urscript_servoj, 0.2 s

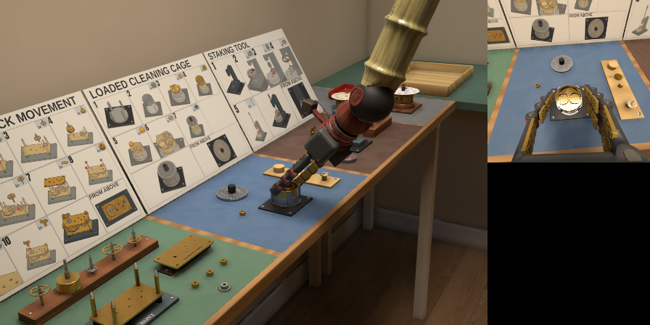R joints -23 28 29 100 -114 28 -32, 692 151 56, 65 -19 -73, -28 -96 0, 66. Torso joints 266. Base. Camera 367 1272 562, 33 -87 -37, -94 -33 -5
servoj([-0.3995, 0.4850, 0.4988, 1.7447, -1.9890, 0.4908, -0.5654])
rq_move(127)
set_torso([0.266])
set_base([0.000, 0.000, 0.0000])

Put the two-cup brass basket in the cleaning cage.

servoj([-0.3994, 0.4918, 0.5108, 1.7359, -2.0056, 0.4949, -0.5468])
set_base([0.000, 0.000, 0.0001])
